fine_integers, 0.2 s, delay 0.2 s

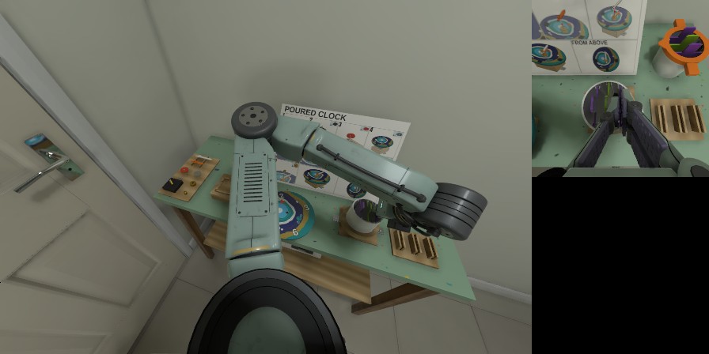R 521 -327 115, 53 -18 -83, -32 -95 0, 2. Base. Camera 235 1 561, 68 1 -74, 1 -100 0
52080,-32738,11454,28782,-4695,8838,194,0,0,0

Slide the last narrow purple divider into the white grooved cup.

52077,-32758,11455,28819,-4692,8711,1194,1,4,1
